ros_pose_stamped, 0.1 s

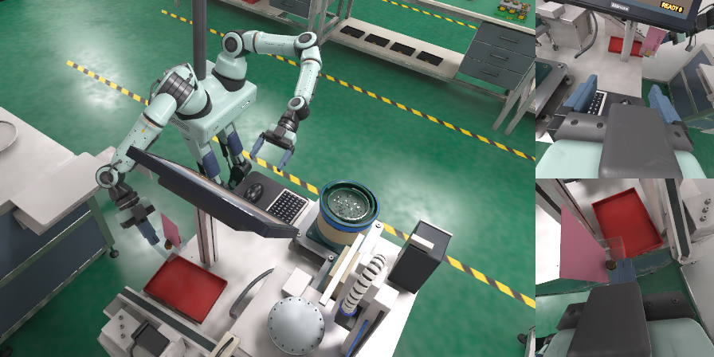R 285 -665 86, 72 -13 -68, -13 -99 5, 1. L 418 -272 182, 4 -93 -36, -100 -5 0, 94. Camera 847 -1011 1042, -33 58 -74, 83 55 6
right_pose: {position: {x: 0.2850, y: -0.6645, z: 0.0864}, orientation: {x: 0.915, y: -0.051, z: 0.397, w: 0.049}}
right_gripper: {position: 0.0008}
left_pose: {position: {x: 0.4181, y: -0.2717, z: 0.1824}, orientation: {x: 0.598, y: -0.569, z: 0.407, w: 0.391}}
left_gripper: {position: 0.0937}

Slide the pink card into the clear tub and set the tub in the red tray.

right_pose: {position: {x: 0.3139, y: -0.6992, z: 0.0843}, orientation: {x: 0.914, y: -0.056, z: 0.399, w: 0.051}}
right_gripper: {position: 0.0000}
left_pose: {position: {x: 0.4178, y: -0.2716, z: 0.1822}, orientation: {x: 0.598, y: -0.570, z: 0.407, w: 0.391}}
